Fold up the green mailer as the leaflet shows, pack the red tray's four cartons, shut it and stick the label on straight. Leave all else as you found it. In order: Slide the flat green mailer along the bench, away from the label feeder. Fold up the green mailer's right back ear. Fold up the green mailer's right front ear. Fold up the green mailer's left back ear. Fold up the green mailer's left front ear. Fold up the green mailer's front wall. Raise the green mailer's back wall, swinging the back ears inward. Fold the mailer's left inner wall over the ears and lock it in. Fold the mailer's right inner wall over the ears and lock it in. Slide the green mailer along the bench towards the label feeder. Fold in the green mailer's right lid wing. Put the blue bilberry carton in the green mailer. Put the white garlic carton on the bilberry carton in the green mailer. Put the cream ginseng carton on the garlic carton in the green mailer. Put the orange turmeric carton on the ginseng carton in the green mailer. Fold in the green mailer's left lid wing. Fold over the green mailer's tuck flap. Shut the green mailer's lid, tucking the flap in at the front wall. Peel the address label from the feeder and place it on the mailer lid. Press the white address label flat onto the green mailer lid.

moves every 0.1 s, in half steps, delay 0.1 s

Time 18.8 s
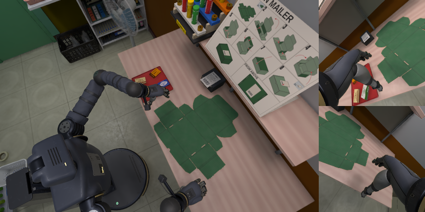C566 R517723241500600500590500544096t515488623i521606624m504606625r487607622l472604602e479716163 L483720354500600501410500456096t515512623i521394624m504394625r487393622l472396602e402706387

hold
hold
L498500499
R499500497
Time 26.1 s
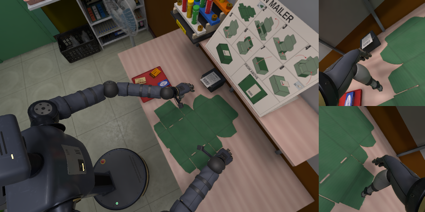C566 R561754277496599485575512565096t515488623i521606624m504606625r487607622l472604602e490693211 L524753377516598511419519444096t515512623i521394624m504394625r487393622l472396602e416705363

Le498536470
Le500534467
Le501530465
L499502497500500500500e502528463
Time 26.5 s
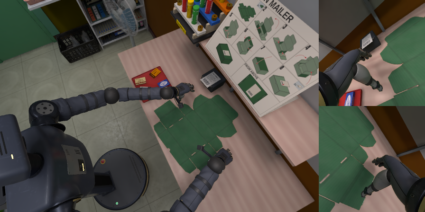C566 R561754277496599485575512565096t515488623i521606624m504606625r487607622l472604602e490693211 L524753377516598511419519444096t515512623i521394624m504394625r487393622l472396602e416712356

Le502520471
L500500500
hold
hold
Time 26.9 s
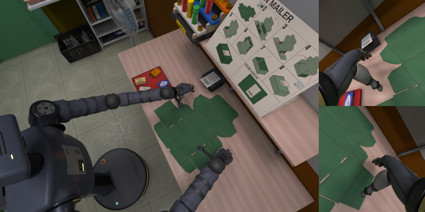C566 R561754277496599485575512565096t515488623i521606624m504606625r487607622l472604602e490693211 L524753377516598511420519444096t515512623i521394624m504394625r487393622l472396602e416715352

hold
hold
Re492520505
Re485536509
Re482538512
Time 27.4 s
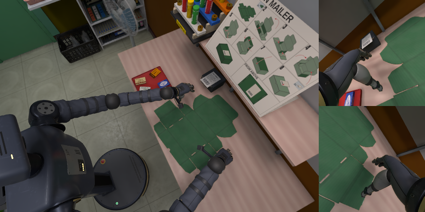C566 R561754277496599486575512565096t515488623i521606624m504606625r487607622l472604602e489696212 L524753377516598511420519444096t515512623i521394624m504394625r487393622l472396602e416715352

Re484534514
Re484534518
Re482532520
Re482530524
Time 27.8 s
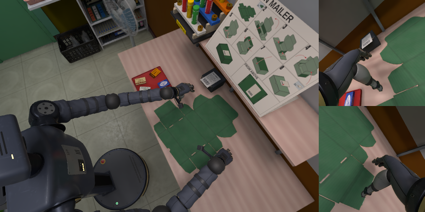C566 R561754277496599486575512565096t515488623i521606624m504606625r487607622l472604602e485704216 L524753377516598511420519444096t515512623i521394624m504394625r487393622l472396602e416715353

Re481528526
R500500500e481526529
Re480524530
Re481522533
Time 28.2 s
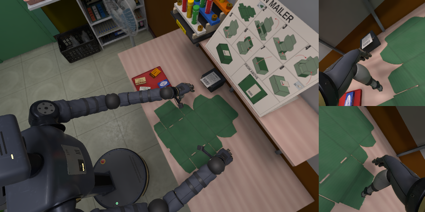C566 R561754277496599486575512565096t515488623i521606624m504606625r487607622l472604602e482709222 L524753377516598511420519444096t515512623i521394624m504394625r487393622l472396602e416715353

Re483516530
hold
hold
hold
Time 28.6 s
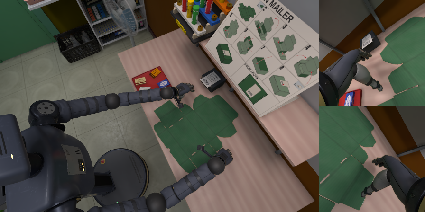C566 R561754277496599485575512565096t515488623i521606624m504606625r487607622l472604602e479711226 L524753377516598511420519444096t515512623i521394624m504394625r487393622l472396602e416714352

R496532495 L497536493
R492562495501500498500 L493566488
R491560496 L492562490
R496534499 L497534493
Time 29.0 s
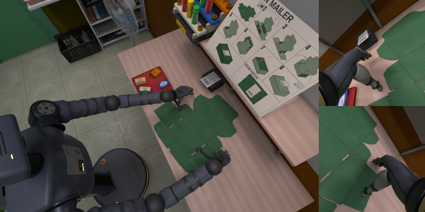C566 R560764276497599486575512565096t515488623i521606624m504606625r487607622l472604602e477714225 L523763376516598511419519444096t515512623i521394624m504394625r487393622l472396602e415717350

R491514499 L497514491
R479504499 L492502487
R455500488500504500500 L477502485
R431500477500508500500 L462502485
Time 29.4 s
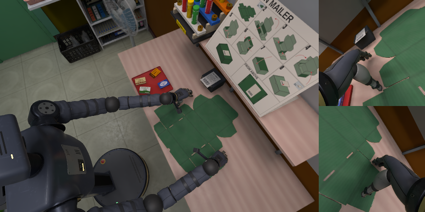C566 R555765276497599486576511564096t515488623i521606624m504607625r487607622l472604602e474719222 L521764373516598511419519444096t514510624i521394624m504394625r487393622l472396602e413720350

R420500472500508500500 L454504487
R423500476499508502500 L452504490t501503499
R428500479499508502500 L453504491
R429502480499508502500 L455504492t501504499
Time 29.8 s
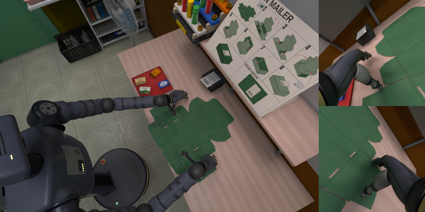C566 R541765271496599486579511560096t515488623i521606624m504607625r487607622l472604602e465728213 L513764371516598511420519444096t516510624i521394624m504394625r487393622l472396602e406724351

R429502478499508502500 L454504489t500504499
R428502479499508502500i501499501 L454504489t499504499
R428502479499508502500 L455502488
R428502479499510502500e446526477 L454504489t499504499
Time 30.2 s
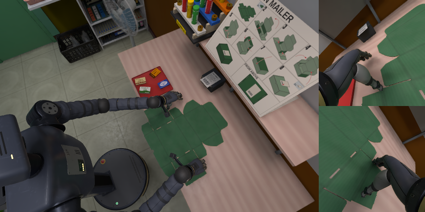C566 R526765266496599486583511555096t515488623i521606624m504607625r487607622l472604602e455735206 L504764369516598511420519444096t516512623i521394624m504394625r487393622l472396602e397729353

R428502479499510502500 L454502489
R433502482499508502500 L456502491
R457502489 L474502493t499503499
L489502498
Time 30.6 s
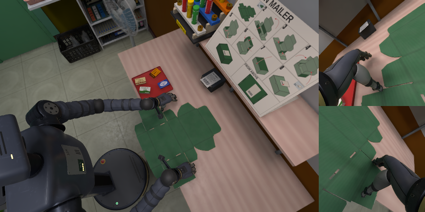C566 R510765262495599487586511549096t515488623i521605625m504607625r487607622l472604602e442740199 L495764366516598511420519444096t515513623i521394624m504394625r487393622l472396602e387732354

hold
hold
R519496496i500502499 L497480479496512502500
R538484493502498501500 L490460453492526505500t499500500e492488523
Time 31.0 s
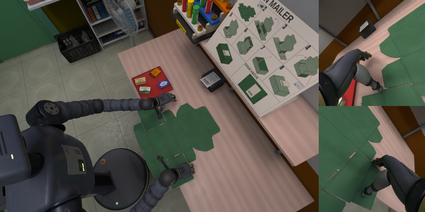C566 R512765262495599486586512549096t515488623i521603625m504607625r487607622l472604602e443739200 L494763365515598509418518446096t515514622i521394624m504394625r487393622l472396602e387732354

R549456494512496496500i500504499 L480468425490538505500t500499500e482490524
R550432497527494491500i500504499 L468492406487544508500t500498501e475496517
R542440501542490487500i500503499 L460504393486548507500e474500511
R533462505554486483500 L459504390486548507500
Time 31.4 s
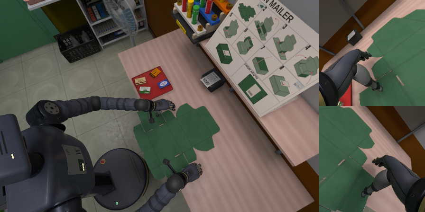C566 R522754262500600504584497554096t515488623i521606624m504607625r487607622l472604602e447737197 L488760345511599497404510473096t515513623i521394624m504394625r487393622l472396602e382731358

R529478507558486480500 L459506390486548507500
R529482507560488482500 L462508394485548509500
R531484508560486482500 L467526407487542508500
R531484508561486480500e482504488 L475542429490532505500
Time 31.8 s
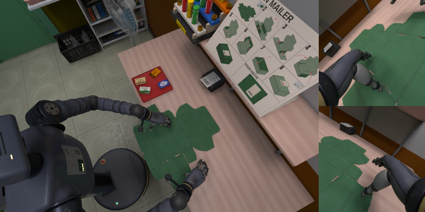C566 R529749265511588547575462554096t515488623i521606624m504607625r487607622l472604602e440738191 L479763323502599485400503506096t515513623i521394624m504394625r487393622l472396602e380731359

R531484508561488480500e490506508 L485540457493518503500
R532484509560488482500e498512539 L494528484498506499500
R534486510560488482500e509514570 L493522496507502490500
R533488512555488481500 L492518497511500479500
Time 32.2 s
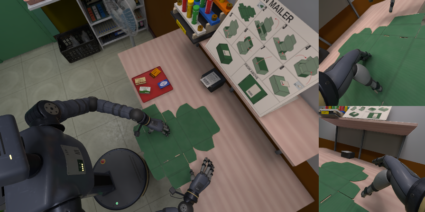C566 R535745268515558580563432537096t515488623i521606624m504607625r487607622l472604602e440740198 L478766317505599485401507514096t514514622i521394624m503392625r487393622l472396602e378732357

R522490510535492487500 L489516498514500471500m502502501
R508498510513498494500 L489516498515500467500t501497501
R501526520 L489516498516500465500
R503550535e510498514 L489518498513500468500t501496502
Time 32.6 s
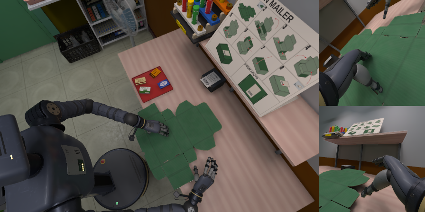C566 R538745271516543589558423527096t515488623i521606624m504607625r487607622l472604602e442741207 L477765317528596496405528516096t514514622i521394624m504393625r487393622l472396602e368736354

R499544549e507498514 L494520501509500479500t502496502m501502501
R490520548e494502513
R479482532e484506492 Lt503496501m501503501
R475452512 Lt503495502
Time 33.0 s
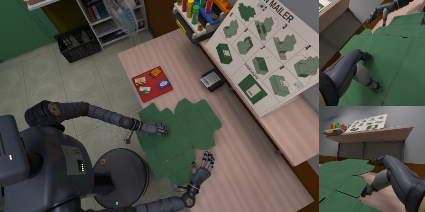C566 R536749279516543589558423527096t513487623i521606624m504607625r487607622l472604602e442741208 L476764317536593500408536517096t514514622i521394624m504393625r487393622l472396602e364737352

R470440514
R468446527501498503500t503500500 L502522504499500502500t503494502m501503501
R479470546495500511500 L504522505493500510500t504494502m501504501
R491496561491500521500t504500500 L507522507490500520500t504494502
